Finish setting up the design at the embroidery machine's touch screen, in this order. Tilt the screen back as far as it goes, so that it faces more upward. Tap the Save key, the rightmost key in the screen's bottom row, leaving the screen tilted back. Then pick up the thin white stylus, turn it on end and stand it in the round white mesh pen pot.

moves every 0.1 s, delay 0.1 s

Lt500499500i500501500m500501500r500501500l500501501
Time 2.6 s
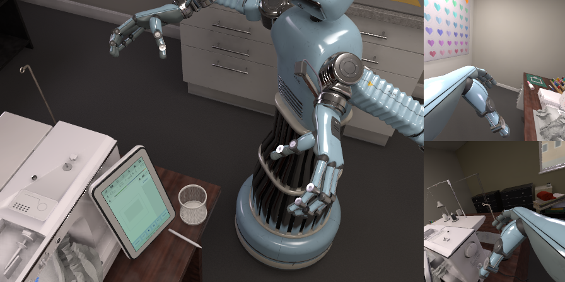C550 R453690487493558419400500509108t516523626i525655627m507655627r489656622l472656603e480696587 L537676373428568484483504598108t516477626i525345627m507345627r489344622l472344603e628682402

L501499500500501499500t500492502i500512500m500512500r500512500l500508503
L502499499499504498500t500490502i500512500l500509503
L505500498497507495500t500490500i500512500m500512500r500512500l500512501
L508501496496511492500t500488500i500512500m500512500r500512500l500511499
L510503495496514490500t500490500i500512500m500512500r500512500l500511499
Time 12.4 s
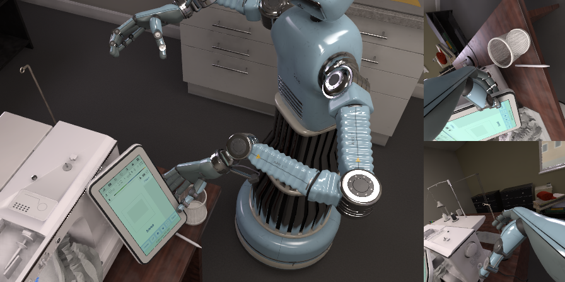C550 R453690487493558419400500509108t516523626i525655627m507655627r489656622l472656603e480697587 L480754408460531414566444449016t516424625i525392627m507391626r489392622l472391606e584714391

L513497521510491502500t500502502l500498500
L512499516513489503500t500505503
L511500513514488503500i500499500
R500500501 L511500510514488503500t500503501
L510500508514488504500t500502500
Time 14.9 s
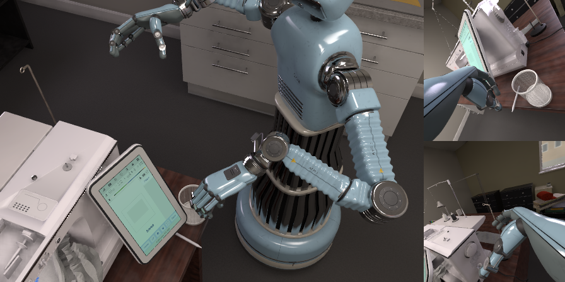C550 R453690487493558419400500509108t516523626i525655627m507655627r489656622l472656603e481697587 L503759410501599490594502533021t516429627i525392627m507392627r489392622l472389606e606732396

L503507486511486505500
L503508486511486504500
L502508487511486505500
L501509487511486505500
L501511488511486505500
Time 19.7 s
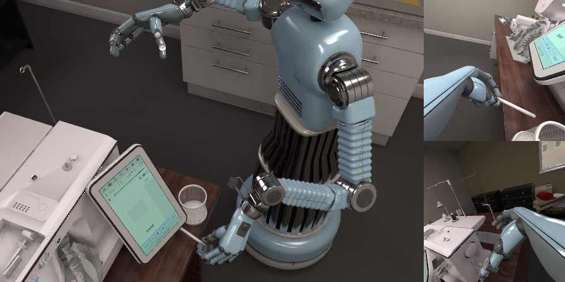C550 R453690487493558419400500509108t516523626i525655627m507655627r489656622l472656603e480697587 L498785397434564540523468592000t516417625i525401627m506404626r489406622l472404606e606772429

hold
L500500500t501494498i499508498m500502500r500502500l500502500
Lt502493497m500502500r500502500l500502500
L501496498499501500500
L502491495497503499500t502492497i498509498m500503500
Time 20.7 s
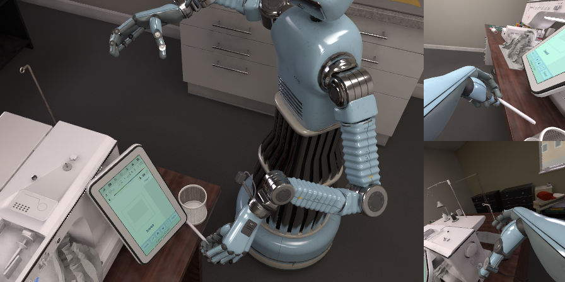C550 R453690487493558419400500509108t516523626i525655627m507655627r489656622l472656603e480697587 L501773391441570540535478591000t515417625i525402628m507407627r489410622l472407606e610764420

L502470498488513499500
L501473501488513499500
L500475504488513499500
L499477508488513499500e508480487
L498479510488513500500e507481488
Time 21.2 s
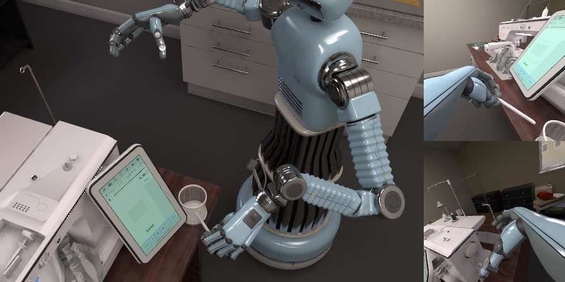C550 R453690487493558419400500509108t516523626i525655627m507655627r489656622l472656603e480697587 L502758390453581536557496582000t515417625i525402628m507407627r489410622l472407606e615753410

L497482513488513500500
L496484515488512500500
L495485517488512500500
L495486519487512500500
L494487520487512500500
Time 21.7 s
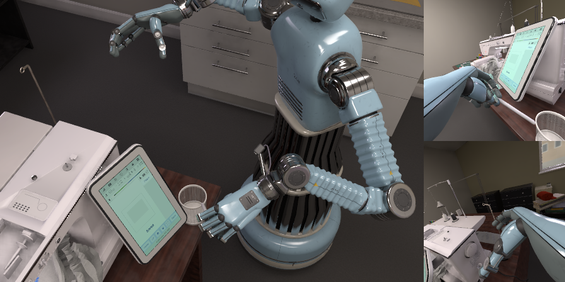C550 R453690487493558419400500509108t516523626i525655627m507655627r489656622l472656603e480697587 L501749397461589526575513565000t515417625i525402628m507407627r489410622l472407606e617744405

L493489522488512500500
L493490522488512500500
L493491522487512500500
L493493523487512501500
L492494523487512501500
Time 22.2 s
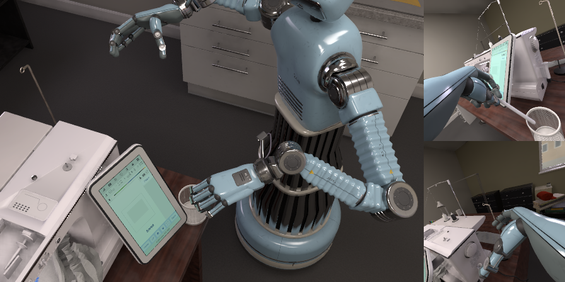C550 R453690487493558419400500509108t516523626i525655627m507655627r489656622l472656603e480697587 L497743408466594511587526541000t515417625i525402628m507407627r489410622l472407606e614739401

L492495522487512500500
L492495522487512500500
L492496520487511501500
L493497519486511501500t503493497i498509496
L493498518486511500500
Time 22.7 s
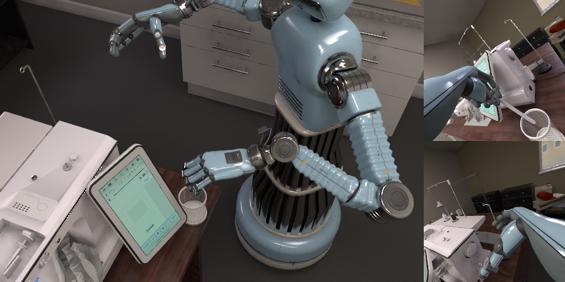C550 R453690487493558419400500509108t516523626i525655627m507655627r489656622l472656603e480697587 L492741419466594494593534513000t515417625i525402628m507407627r489410622l472407606e609735398

L493498516486511500500
L493498513486511500500
L494499510486510500500
L495499508487510500500
L496499505487510500500
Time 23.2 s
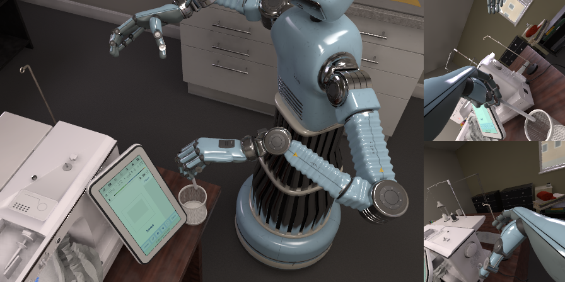C550 R453690487493558419400500509108t516523626i525655627m507655627r489656622l472656603e480697587 L488740426464590475593534485000t515418625i525403627m507407627r489410622l472407606e604729395

L497499503489508500500
L498499501492505501500
L499500500496503500500
hold
L500499500500500500500
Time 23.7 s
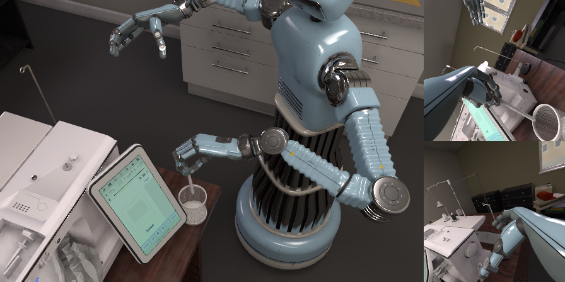C550 R453690487493558419400500509108t516523626i525655627m507655627r489656622l472656603e480697587 L487739427460584465590529467000t515418625i525403627m507407627r489410622l472407606e603724393

hold
hold
hold
L500506500
L500514500501499500500
L500525500502497500500
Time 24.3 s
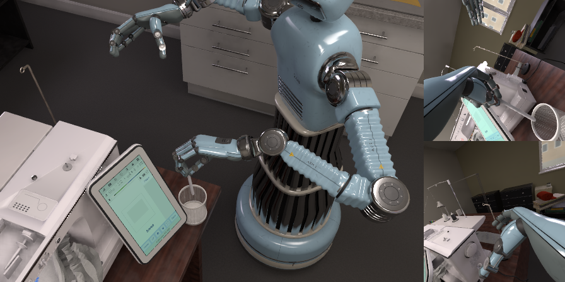C550 R453690487493558419400500509108t516523626i525655627m507655627r489656622l472656603e480697587 L487741427460584465590529467000t515418625i525403627m507407627r489410622l472407606e603724393

L500532500502496501500
L500536500503496501500
L500536500503496500500
L500533500502497500500
L500528500502498500500
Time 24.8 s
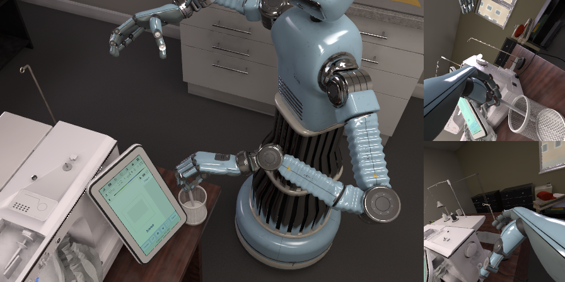C550 R453690487493558419400500509108t516523626i525655627m507655627r489656622l472656603e480697587 L486759427462586466592531475000t515418625i525403627m507407627r489410622l472407606e605741399

L500521500
L500513500500499500500
L501508500
L501504500
L500501500
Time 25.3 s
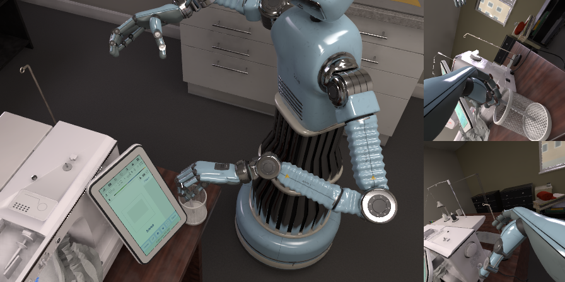C550 R453690487493558419400500509108t516523626i525655627m507655627r489656622l472656603e480697587 L486768427462586466592532478000t515418625i525403627m507407627r489410622l472407606e608748404

hold
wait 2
Lt502496499i499505499m500501500
Lt499500500i500501500m500501500
Lt500501500i500498500m500498500r500498500l500498500
Lt500504500i500496500m500495500r500495500l500495500
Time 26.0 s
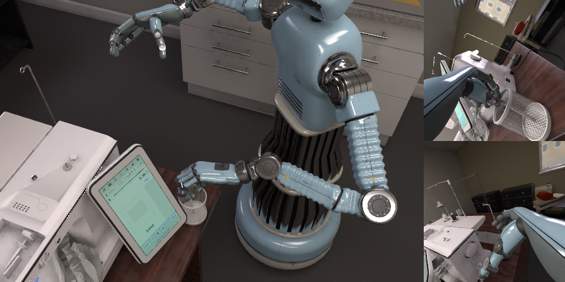C550 R453690487493558419400500509108t516523626i525655627m507655627r489656622l472656603e480697587 L486768427462586466592532478000t515419626i525402628m507407627r489410622l472407606e607748404

Lt501508499i500493499m500493499r500486500l500489500
Lt501509500i500493499m500491500r500489500l499487500
Lt501505501i500497500r500492500l500491500
Lt500501501
Li500501500
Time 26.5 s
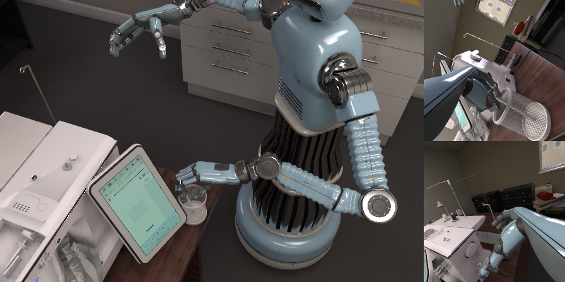C550 R453690487493558419400500509108t516523626i525655627m507655627r489656622l472656603e480697587 L486768427462586466592531478015t516427626i525394627m507397627r489396622l472393606e607748404

L499500500t500499500i500501500
L498499501
L498499501
L498499501
L498499500
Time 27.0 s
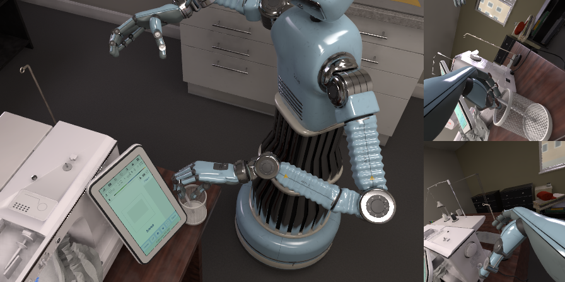C550 R453690487493558419400500509108t516523626i525655627m507655627r489656622l472656603e480697587 L485768427462586466592532478014t516426626i525396627m507396627r489395622l472393606e607749404

L498499500
L498499501
L498498501
L498498500
L498499500
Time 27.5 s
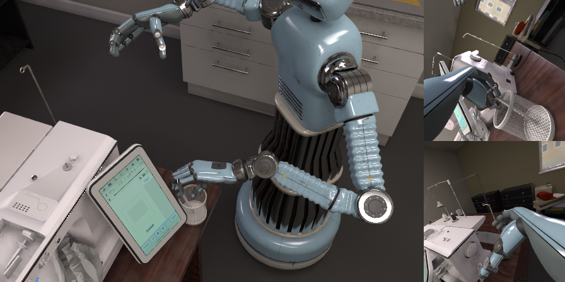C550 R453690487493558419400500509108t516523626i525655627m507655627r489656622l472656603e480697587 L484767427462586466592532478014t516426626i525396627m507396627r489395622l472393606e605749404

L498499501
L498499501
L498499501
L498498501
L498497500
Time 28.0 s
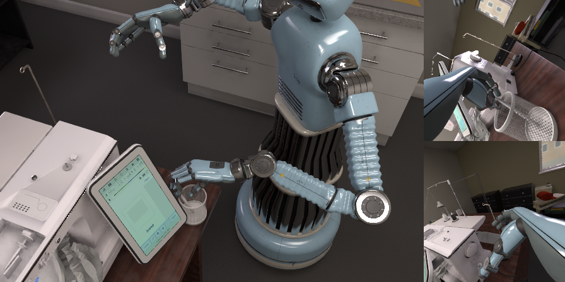C550 R453690487493558419400500509108t516523626i525655627m507655627r489656622l472656603e480697587 L483767428462586466592531478014t516426626i525396627m507396627r489395622l472393606e604749404

L499494500
L500488500
L500480501
L500473501e493482489
L500477500
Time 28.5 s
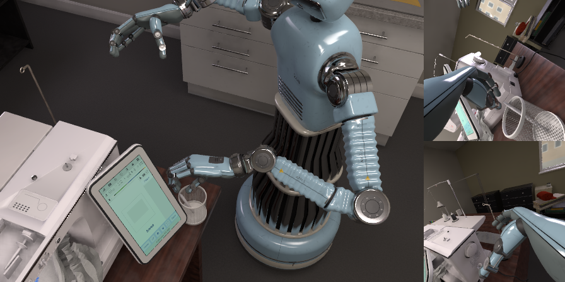C550 R453690487493558419400500509108t516523626i525655627m507655627r489656622l472656603e480697587 L482760428462586466592532478014t516426626i525396627m507396627r489395622l472393606e602747402

hold
L500498500
hold
hold
L494493516t500506502i500488500m500488500r500488500l500488500
L487486531t501518502i500478500m500476500r500481501l501482500
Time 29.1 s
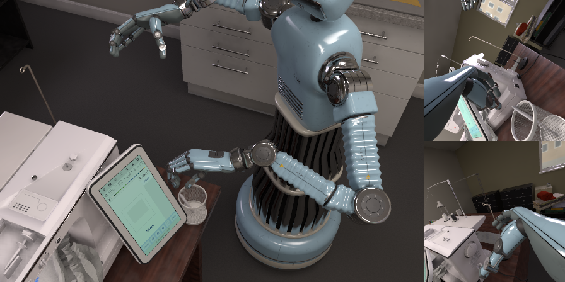C550 R453690487493558419400500509108t516523626i525655627m507655627r489656622l472656603e480697587 L482756428462586466592531478014t516426626i525396627m507396627r489395622l472393606e600742400

L483482537t501523502i500476500m500478501r500476500l501480500
L485483535i500484500m500484500r500484500l500487499
L492489522t499514500r500491499l500492499
L498496508t500505498l499494499
hold
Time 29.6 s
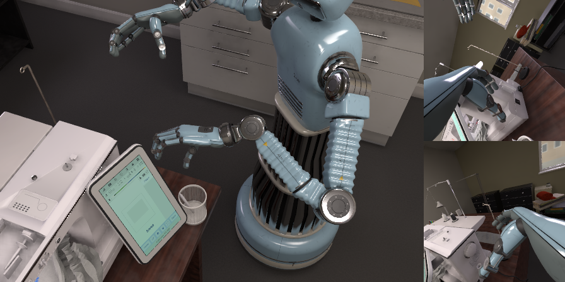C550 R453690487493558419400500509108t516523626i525655627m507655627r489656622l472656603e481697587 L475748444463586466592531478068t516453630i525368628m507369628r489369623l473368606e580748404

hold
hold
hold
hold
hold
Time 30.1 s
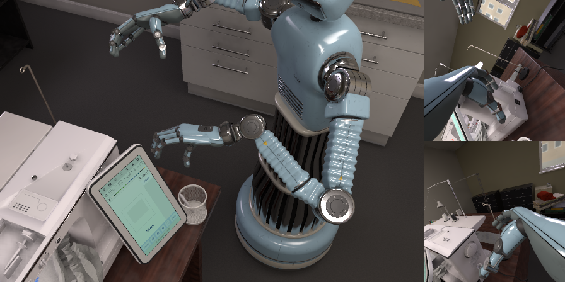C550 R453690487493558419400500509108t516523626i525655627m507655627r489656622l472656603e480697587 L475748444462586466592531478070t516454628i525368628m507368628r489367622l472364606e580748404

hold
hold
hold
hold
hold
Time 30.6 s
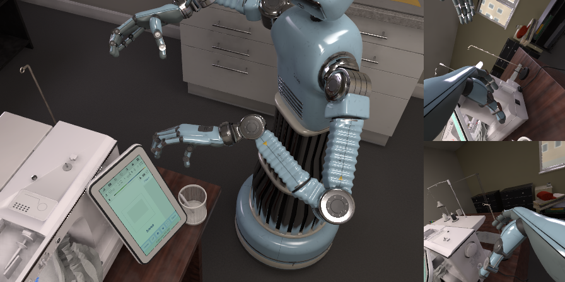C550 R453690487493558419400500509108t516523626i525655627m507655627r489656622l472656603e480697587 L475748444462586466592531478070t516454628i525368628m507368628r489367622l472364606e580748404

done
